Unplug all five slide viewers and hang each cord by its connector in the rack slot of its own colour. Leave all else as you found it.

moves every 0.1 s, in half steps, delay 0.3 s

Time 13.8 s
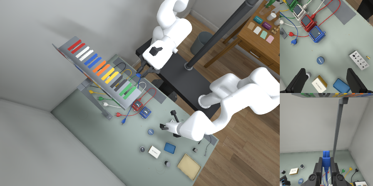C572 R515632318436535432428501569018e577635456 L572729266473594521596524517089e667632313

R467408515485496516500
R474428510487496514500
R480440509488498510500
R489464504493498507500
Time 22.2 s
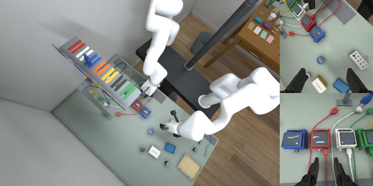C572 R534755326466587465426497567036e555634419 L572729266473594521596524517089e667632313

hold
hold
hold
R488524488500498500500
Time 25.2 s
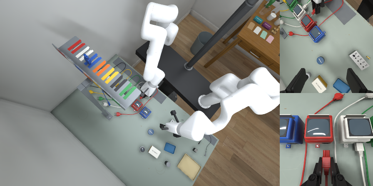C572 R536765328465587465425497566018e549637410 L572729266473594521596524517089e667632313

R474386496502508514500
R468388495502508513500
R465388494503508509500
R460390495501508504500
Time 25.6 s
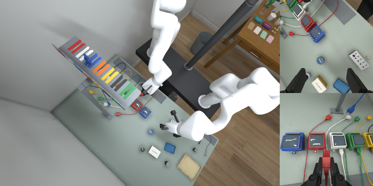C572 R532744328452582469430485570018e560632425 L572729266473594521596524517089e667632313

R458390495500506500500
R458394495498504498500
R454392494497502495500
R452392496495500495500
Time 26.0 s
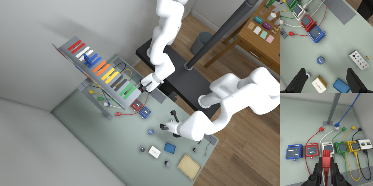C572 R525722327447580472434481573018e567631437 L572729266473594521596524517089e667632313

R452394498492498497500e497502530
R452394498488496498500
R449394500486496498500
R449396500486494498500
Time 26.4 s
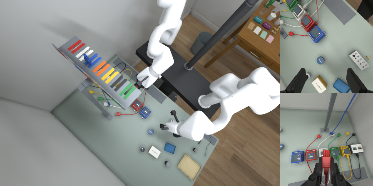C572 R516701326449581470434485574018e569632444 L572729266473594521596524517089e667632313

R449396501486492502500
R447396503483492503500
R444396505481494507500
R444394505478494508500
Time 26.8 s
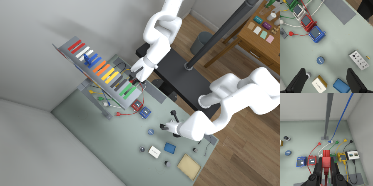C572 R506679326451578461431493572018e568632450 L572729266473594521596524517089e667632313

R446396507478494508500
R446394507476494510500
R446394509476494512500
R445396511475496514500
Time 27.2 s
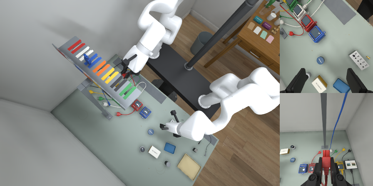C572 R496659327450570449428499569018e568633453 L572729266473594521596524517089e667632313

R445396513473498516500
R447396513473498518500
R449396514472498520500
R448394518474500522500
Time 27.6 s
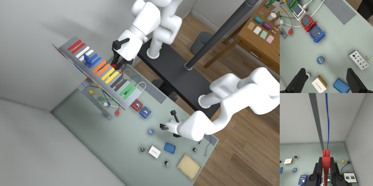C572 R485637329446556437426504567018e567633454 L572729266473594521596524517089e667632313

R450396520474502524500
R454402519475502530500
R459412517478500533500
R467430515483500528500
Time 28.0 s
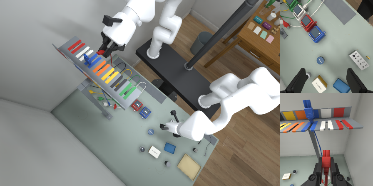C572 R474616332441536428424506565018e565633454 L572729266473594521596524517089e667632313

R476444510484502520500
R487466504490500510500
R493482503493500505500
R495492503
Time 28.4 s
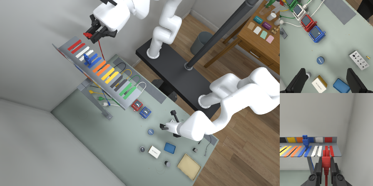C572 R466600335435514425424500565018e563632452 L572729266473594521596524517089e667632313

hold
hold
hold
hold
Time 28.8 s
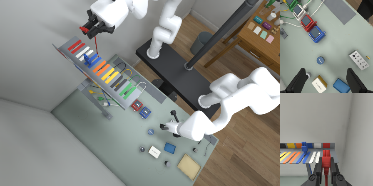C572 R465596336435508425424500565018e562632451 L572729266473594521596524517089e667632313

hold
hold
hold
hold
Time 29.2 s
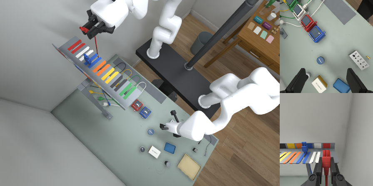C572 R465596336435508425424500565018e562632451 L572729266473594521596524517089e667632313

R481500481
R464502459
R454508446
R463504453
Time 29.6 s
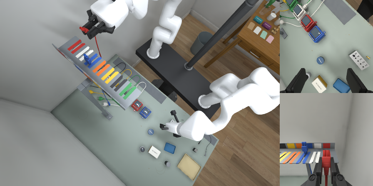C572 R465596336435508425424500565018e562632451 L572729266473594521596524517089e667632313

R466498464
R469504466
R478506474
R486502485500502502510
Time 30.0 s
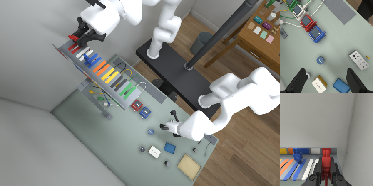C572 R457596327435509425424500565018e557631442 L572729266473594521596524517089e667632313

hold
R499502496500500500500
hold
hold
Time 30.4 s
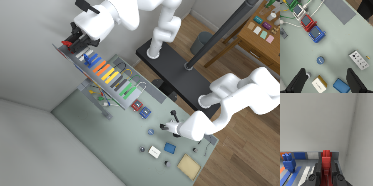C572 R453597322435509425425500566024e555631435 L572729266473594521596524517089e667632313

hold
hold
hold
hold
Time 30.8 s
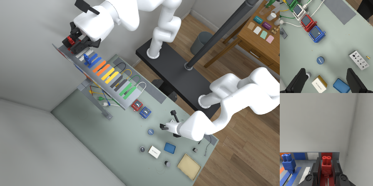C572 R453597322435509425424500565028e554631434 L572729266473594521596524517089e667632313

hold
hold
hold
hold
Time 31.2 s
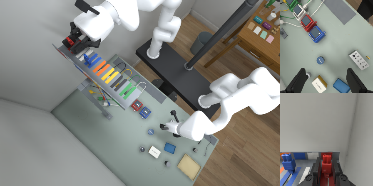C572 R453597322435509425424500565028e554631434 L572729266473594521596524517089e667632313

R511498516
R527496533
R544492554
R553498560
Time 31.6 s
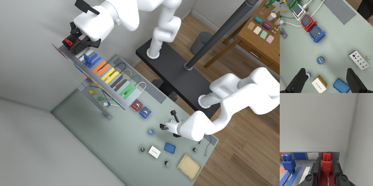C572 R453598322435509425424500565028e555631434 L572729266473594521596524517089e667632313

R560508563
R558516567502500498508e541514582
R554546552510500491500
R545578532517502483500
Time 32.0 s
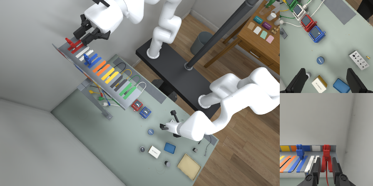C572 R462597332435508425425500566028e559631445 L572729266473594521596524517089e667632313

R542606513524502478500
R537610506526504476500
R536616502529504474500
R535616496527504474500
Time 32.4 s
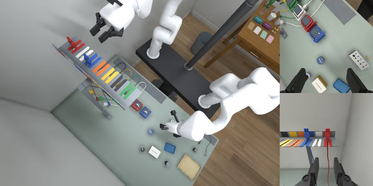C572 R472608341435518426425500566036e567634459 L572729266473594521596524517089e667632313

R537616498526506476500
R535614496526506478500
R538616494526506480500
R533616495526508480500
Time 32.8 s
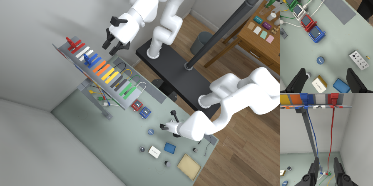C572 R479631342438541433427501568036e572636463 L572729266473594521596524517089e667632313

R535616498527510482500
R537612496527510486500
R537614496524508488500e501494484
R537614496524508492500e497494481
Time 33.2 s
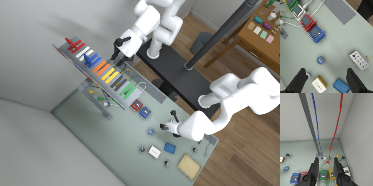C572 R487654341442560445431498572036e575636462 L572729266473594521596524517089e667632313

R537614498523508494500
R539612498521508497500
R535610500518508499500
R535610500518506501500
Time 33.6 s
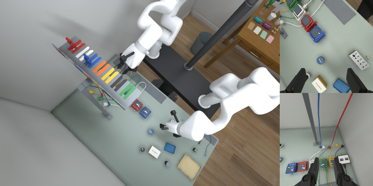C572 R494677340443572460435490575036e575635459 L572729266473594521596524517089e667632313

R537614498516502503500
R535610500513500506500
R535612500509496506500
R535612500508494503500
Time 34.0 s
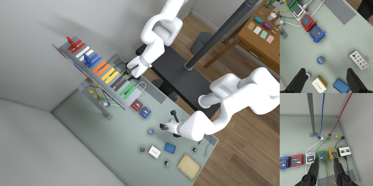C572 R501699340442577473438481576036e576634453 L572729266473594521596524517089e667632313

R532614503504492499500
R533610499501490494500
R532616503498488486500
R530616503497488479500
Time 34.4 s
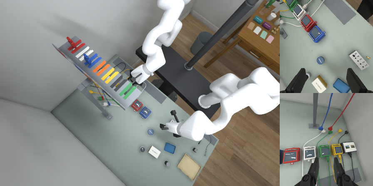C572 R508722340441577477437474573036e574632445 L572729266473594521596524517089e667632313

R526606504494492473500
R524596502491492468500
R513578504491494468500
R508558503492492474500
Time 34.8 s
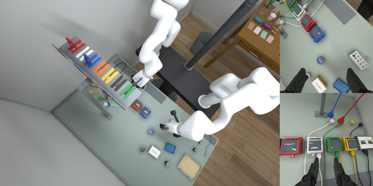C572 R514744340450582472430481569036e566631434 L572729266473594521596524517089e667632313

R502536502496494485500
R500522502
hold
R500504500
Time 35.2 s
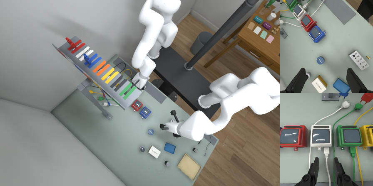C572 R517759341469588465424499566036e552633424 L572729266473594521596524517089e667632313

hold
R500500500
hold
hold
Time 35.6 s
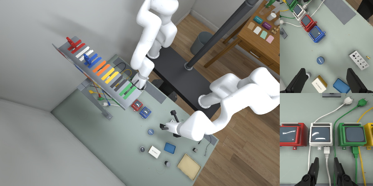C572 R517761341470589465424500565036e549634422 L572729266473594521596524517089e667632313

hold
hold
hold
hold
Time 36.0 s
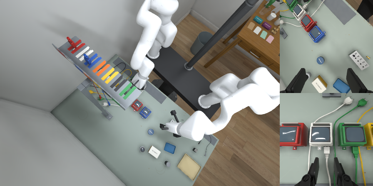C572 R517761341470589465424500565036e549634422 L572729266473594521596524517089e667632313

R490524488
R479546478
R478556476
R483540483
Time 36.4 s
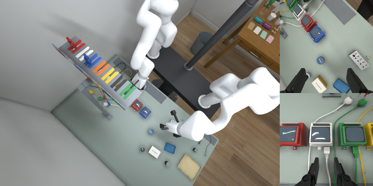C572 R517761341470589465424500565036e549634422 L572729266473594521596524517089e667632313

R492528488
R495516495
hold
hold
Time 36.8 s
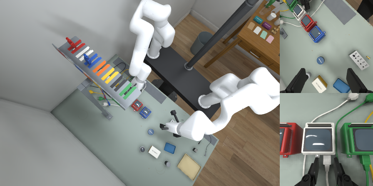C572 R513770337470589465424500565036e539639414 L572729266473594521596524517089e667632313

R500500500
R500500500500500500464
hold
hold
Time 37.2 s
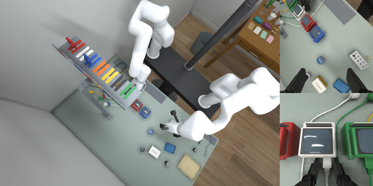C572 R513771336470589465424500565036e537640413 L572729266473594521596524517089e667632313

hold
hold
hold
R504500501
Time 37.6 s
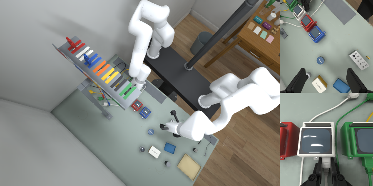C572 R513772337470589465424500565018e537640413 L572729266473594521596524517089e667632313

R509500508
R516500515
R526500527
R534494536
R538486541
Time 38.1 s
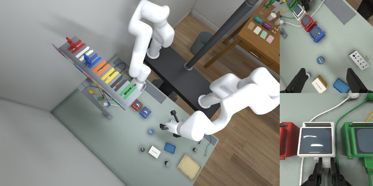C572 R513772337469589465424500565018e537640413 L572729266473594521596524517089e667632313

R519464521501502508500
R501442508503506521500
R496418501501508533500
R489396494500508536500
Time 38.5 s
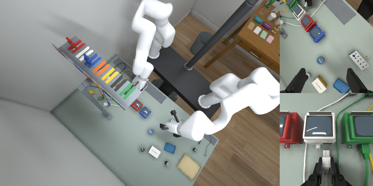C572 R518769342469588465424500565018e541638416 L572729266473594521596524517089e667632313

R483384495498510534500
R480382488497510528500
R477386490496510522500
R474382485493510517500
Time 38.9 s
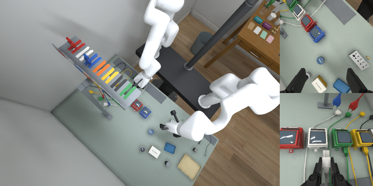C572 R517752342450580467429484569018e557632426 L572729266473594521596524517089e667632313

R472384485492510511500
R468386484493510507500
R468384482493508503500
R468388482492504501500
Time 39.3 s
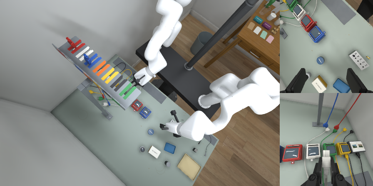C572 R512729340437571469437477574018e572632441 L572729266473594521596524517089e667632313

R464388484490502500500
R464388486488500498500
R466388484488498498500
R464388484486496500500
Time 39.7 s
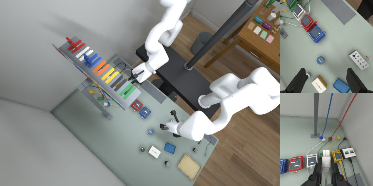C572 R506706337434568468441479578018e577633449 L572729266473594521596524517089e667632313

R464388484486494502500e485500516
R462388485485494504500
R462388487483492503500
R464388488483490505500
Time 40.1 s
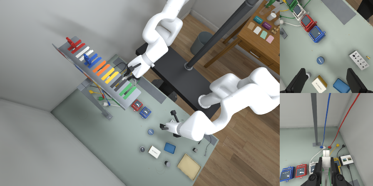C572 R499684334435565460439487578018e577634453 L572729266473594521596524517089e667632313

R461388489483490507500
R464386488480490509500
R463386490480490511500
R463386494480490513500
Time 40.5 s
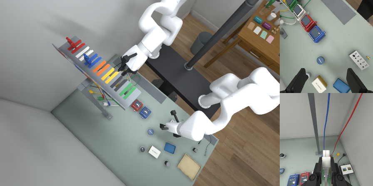C572 R491661331436558450435493576018e574634455 L572729266473594521596524517089e667632313

R465384494479492515500
R466386496477492516500
R466384496477492518500
R465384500476492520500
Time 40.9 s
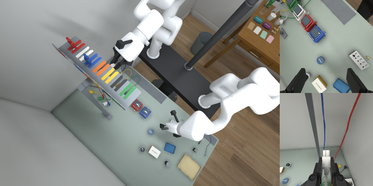C572 R484638329436546439430498572018e571633455 L572729266473594521596524517089e667632313

R470388499476492520500
R473398502479494519500
R477414502481496517500
R485428504483496515500
